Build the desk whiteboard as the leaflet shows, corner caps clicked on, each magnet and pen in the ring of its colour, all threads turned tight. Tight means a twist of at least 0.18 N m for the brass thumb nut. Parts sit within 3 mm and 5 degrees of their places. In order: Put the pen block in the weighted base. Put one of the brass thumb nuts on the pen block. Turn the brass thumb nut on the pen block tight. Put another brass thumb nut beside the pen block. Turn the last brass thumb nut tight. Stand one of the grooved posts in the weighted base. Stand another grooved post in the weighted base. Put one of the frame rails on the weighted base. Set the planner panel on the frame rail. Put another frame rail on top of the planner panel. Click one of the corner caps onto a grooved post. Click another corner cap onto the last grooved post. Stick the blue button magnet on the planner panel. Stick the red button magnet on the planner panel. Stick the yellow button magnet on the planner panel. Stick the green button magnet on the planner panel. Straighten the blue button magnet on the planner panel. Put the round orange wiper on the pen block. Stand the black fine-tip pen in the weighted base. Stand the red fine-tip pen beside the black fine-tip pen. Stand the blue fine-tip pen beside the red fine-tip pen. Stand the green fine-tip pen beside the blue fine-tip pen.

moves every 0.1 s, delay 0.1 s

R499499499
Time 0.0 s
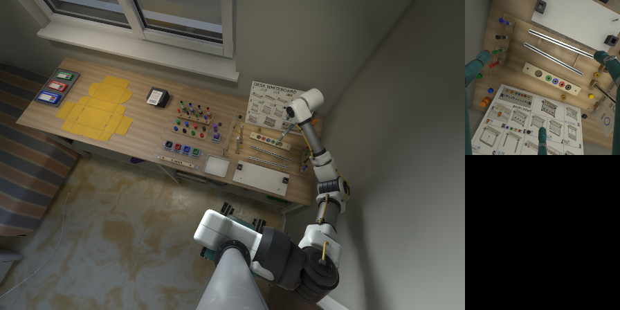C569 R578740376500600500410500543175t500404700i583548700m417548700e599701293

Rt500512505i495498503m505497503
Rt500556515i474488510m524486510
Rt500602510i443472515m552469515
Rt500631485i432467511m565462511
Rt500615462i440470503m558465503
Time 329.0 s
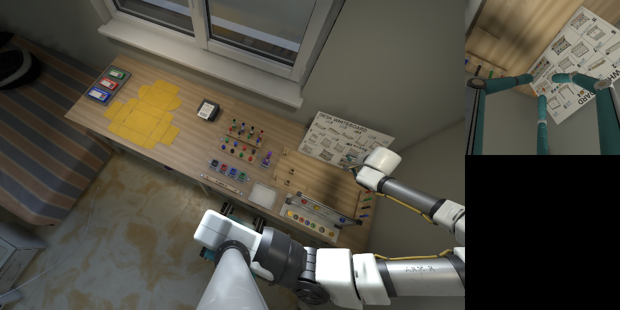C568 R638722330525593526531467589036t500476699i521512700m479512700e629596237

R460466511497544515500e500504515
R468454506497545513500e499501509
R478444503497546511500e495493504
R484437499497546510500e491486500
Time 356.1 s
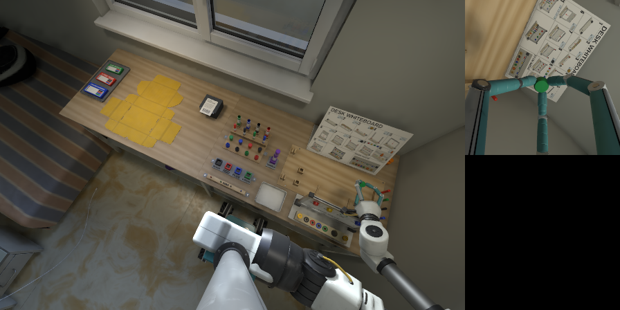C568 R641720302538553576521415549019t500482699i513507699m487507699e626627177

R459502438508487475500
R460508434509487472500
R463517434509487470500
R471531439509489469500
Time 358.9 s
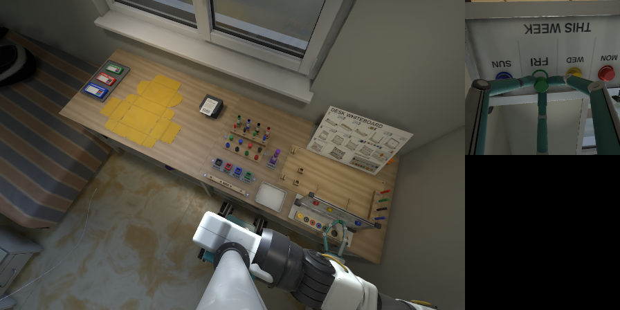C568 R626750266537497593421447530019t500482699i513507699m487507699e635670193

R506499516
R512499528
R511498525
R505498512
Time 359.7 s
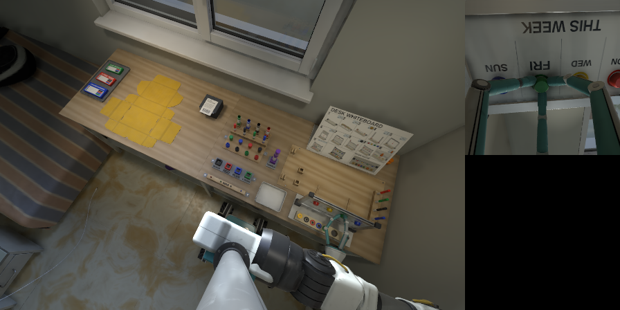C568 R629750272538497592421447531019t500482699i512507699m486507699e635670194

hold
R498499498
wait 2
Rt500508498i490493496m511494496
Rt500501500i500500501m500500501
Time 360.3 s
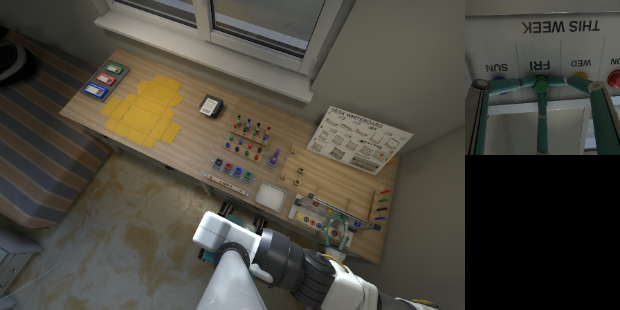C568 R628750271538497592421447531019t500482699i512507699m487508699e635670194

Rt500499500i501500500m499500500
Rt500499500i501501500m499501500
Rt500498499i501501499m499501499
Rt500498500i502501500m498501500
Rt500495500i506503500m495503500
Rm495503500
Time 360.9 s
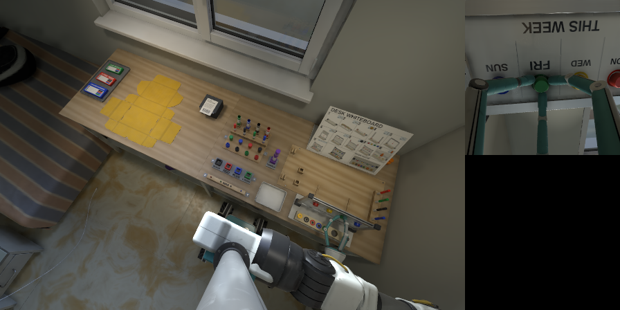C568 R628750271538497592421447531026t500479699i515509699m484509699e635670194

Rt500498500
Ri502501500m498501500
hold
hold
R496499495
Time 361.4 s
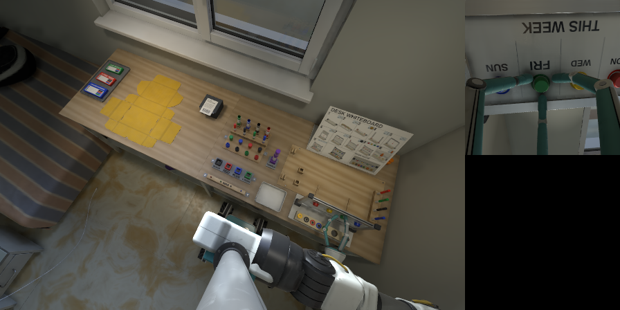C568 R628750271538497592421447531036t500476699i521512699m479512699e635670194

R492499487
R490499480
R492499477
R500499473500501499500
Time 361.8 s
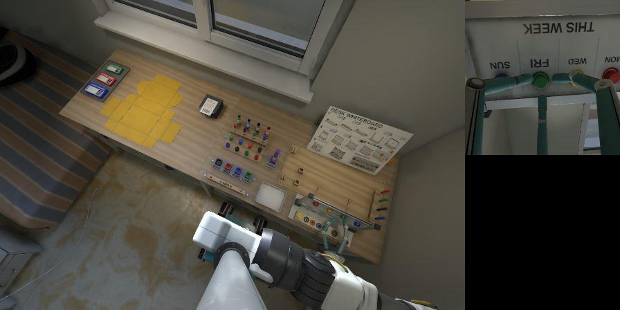C568 R626750266538497592421447531036t500476699i521512699m479512699e635671193

R510499466
R519498463499502499500
R523498466498503499500
R523498477498505499500
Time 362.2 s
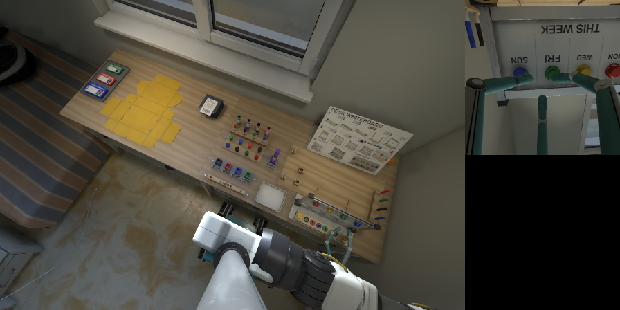C568 R630750255539498592421448532036t500476699i521512699m479512699e635669191

R522499492497506499500
R519499506498505499500
R515499515
R510499517
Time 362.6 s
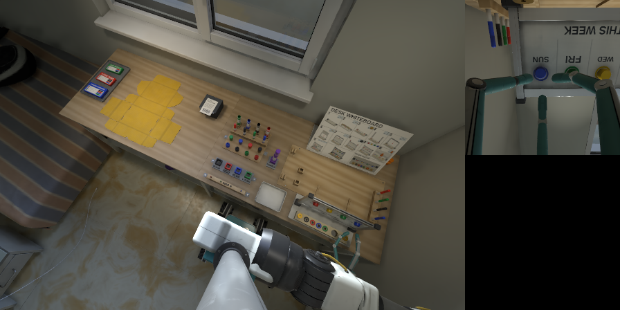C568 R638750252545500590423450538036t500476699i521512699m479512699e635666190

R506498513
R503498508
R501498505
R500499503
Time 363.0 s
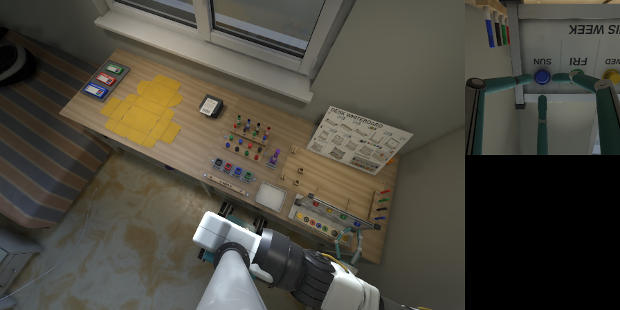C568 R641750257545500589423450539036t500476699i521512699m479512699e635665190

hold
hold
hold
R503502506
R506504512
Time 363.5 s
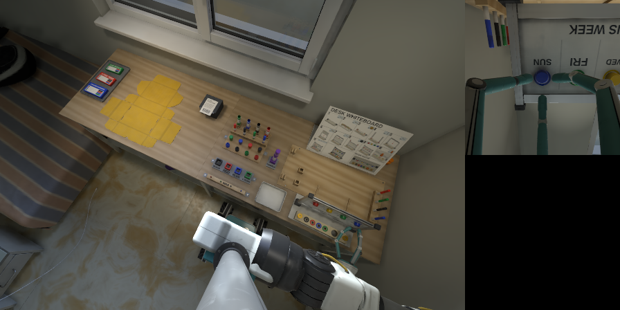C568 R641750257545500589423450539036t500476699i521512699m479512699e635665190

R508504516
R507502515
R504500511
R502499507
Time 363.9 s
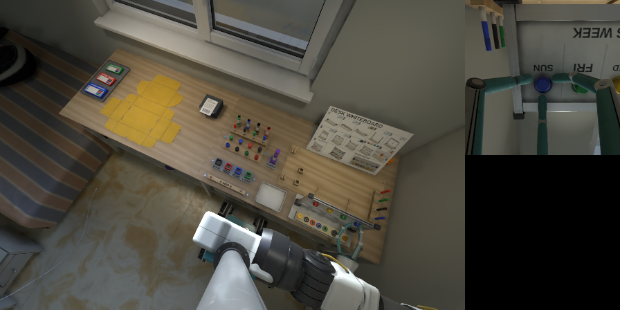C568 R644752262545500589423450539036t500476699i521512699m479512699e635666191

hold
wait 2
Rt500502500i498499500m502499500
Rt500504500i496498500m504498500
hold
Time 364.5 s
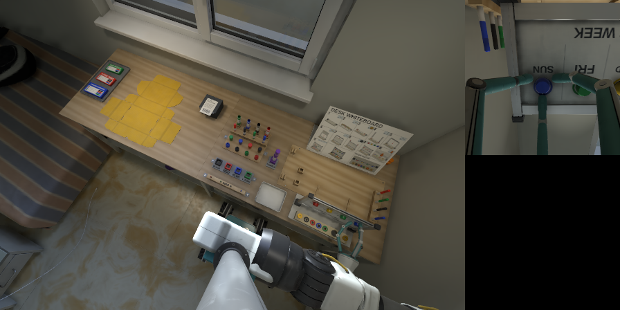C568 R644752263545500589423450539035t500476699i521512699m479512699e635666191

Rt500504500i496498500m504498500
Rt500504500i496498500m503498500
Ri496498500m503498500
Rt500504500i496498500m499500500
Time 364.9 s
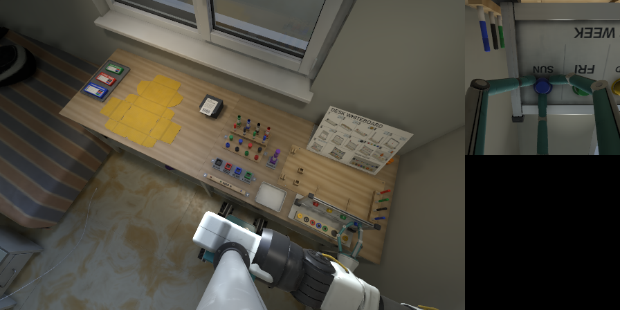C568 R644752263545500589423450539025t500481699i516509699m484510699e635666191

Rt500504500i500499500m499500500
Rt500504499i493496498m508496498
Rt500509496i487492494m514492495
Rt500508497
Rt500510497i485491494m514492495
Ri486492495
Rt500510497
Ri485492495m515493495
hold
R499498500t500511497i484491494m516492495
R498493501t500511496i484490493m516491494
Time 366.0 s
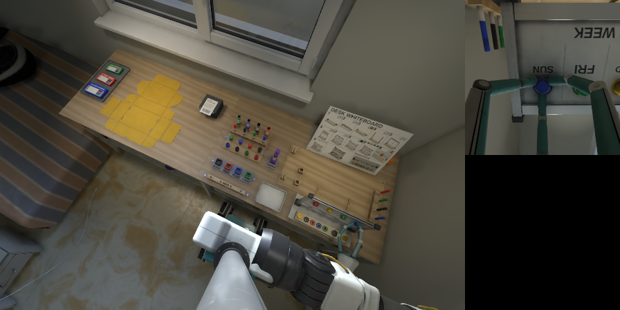C568 R644752263545500589423450539020t500484699i513508699m485508699e635666191

R498489501t500512496
R497486501i483490493
R497488500
R498492500t500513496i481490493m517491494
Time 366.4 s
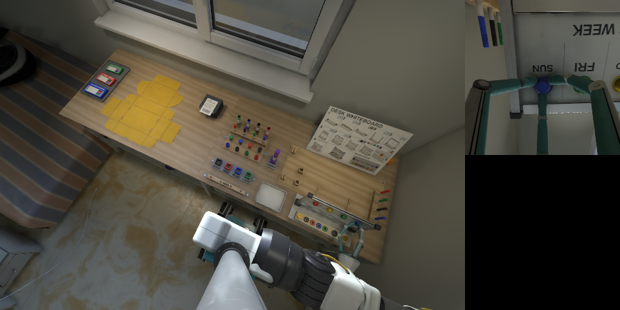C568 R644749263545500589423450539019t500484698i514507699m485508699e635663190

Rt500514495i479489492m519489493
R500502500m519489492
R500507500i479489491
R500508500
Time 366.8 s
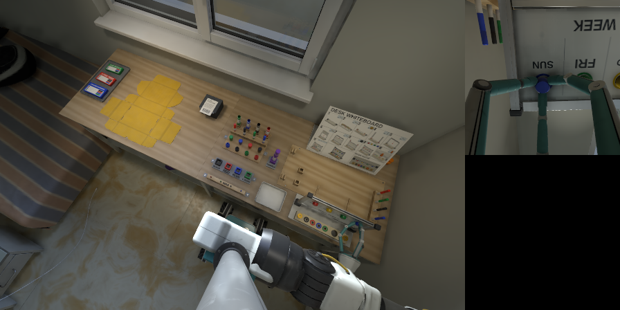C568 R644748263545500589423450539019t500484698i514507699m486508699e635662190

hold
hold
hold
R498502500
R497504501
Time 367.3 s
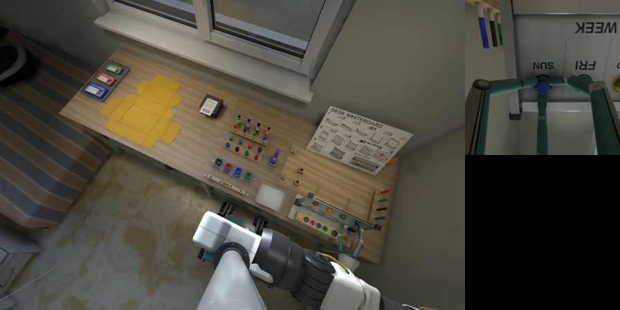C568 R644750263545500589423450539019t500485698i513508699m485508699e635664191

R496504501
R496503501
R496501501
hold
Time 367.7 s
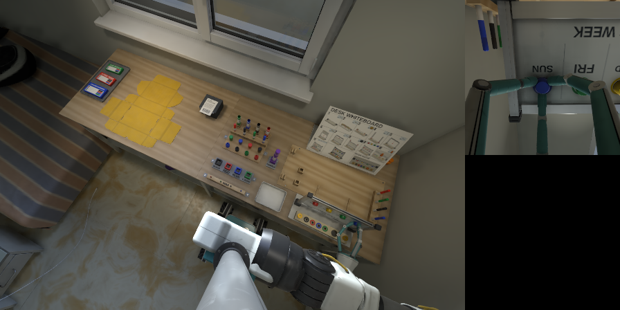C568 R643751263545499589423450539019t500484698i513507699m485508699e635666191

R500497500
R502495499
R502494499
hold
